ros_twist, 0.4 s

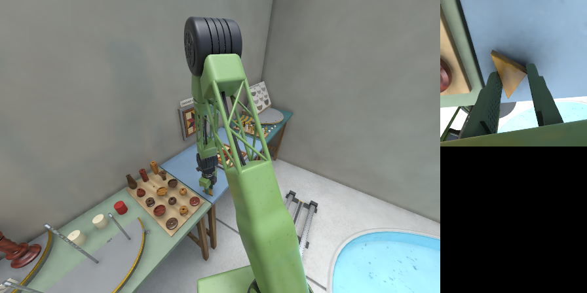R 572 123 12, 0 0 -100, 76 -66 0, 33. Base. Head -12 36. Camera 26 176 721, 79 -17 -58, -21 -98 0

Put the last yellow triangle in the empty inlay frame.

twist: {linear: {x: 0.001, y: 0.000, z: 0.024}, angular: {x: 0.00, y: 0.00, z: 0.00}}
gripper: {position: 0.023}
cmd_vel: {linear: {x: 0.000, y: 0.000}, angular: {z: 0.000}}
head: {pan: 0.00, tilt: 0.00}
